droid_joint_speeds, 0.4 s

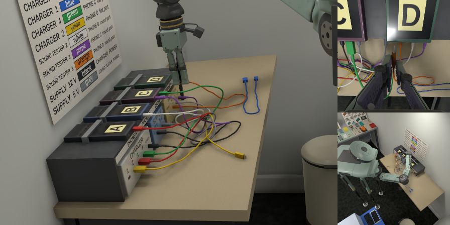R joints 18 107 -80 110 109 -93 47, 574 285 933, 0 0 -100, 72 -69 0, 7. Torso joints 618. Base. Camera -564 892 1360, 83 -40 -38, -49 -86 -17

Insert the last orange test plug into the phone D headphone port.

[-0.05, -0.01, -0.02, -0.08, -0.02, -0.01, -0.05, 1.00, 0.000, 0.000, 0.000, 0.000]
